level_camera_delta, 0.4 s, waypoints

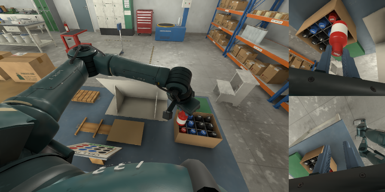R 440 262 59, 0 100 0, -39 0 -92, 27. L 172 358 294, 37 90 23, -55 1 83, 22. Base. Head 23 43. Camera 587, 0 68 73, 100 0 0

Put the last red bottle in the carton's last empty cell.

R500500500 L516504536500437500494 B500500500
